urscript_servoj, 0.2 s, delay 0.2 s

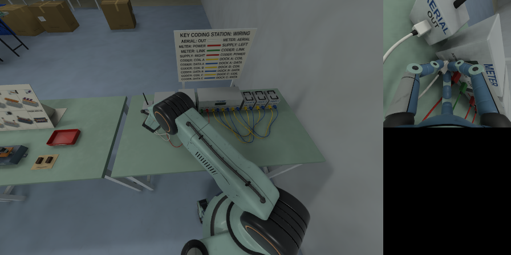R joints -34 65 77 70 -35 19, 670 309 53, 79 -8 -60, 20 -90 39, 11, tips 0 -16 146, 8 5 142, -14 8 145. Torso joints 307. Base. Head -11 56. Camera 39 196 767, 54 -11 -83, -19 -98 0
servoj([-0.5852, 1.1338, 1.3424, 1.2249, -0.6091, 0.3256])
rq_move(234)
set_thumb([0.000, -0.016, 0.146])
set_index([0.008, 0.005, 0.142])
set_middle([-0.014, 0.008, 0.145])
set_torso([0.307])
set_base([0.000, 0.000, 0.0000])
set_head([-0.1962, 0.9828])

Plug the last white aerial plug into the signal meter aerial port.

servoj([-0.5835, 1.1519, 1.3222, 1.1929, -0.6311, 0.3471])
rq_move(255)
set_thumb([0.000, -0.005, 0.140])
set_index([0.002, 0.001, 0.138])
set_middle([-0.002, -0.003, 0.137])
set_base([0.000, 0.000, 0.0001])
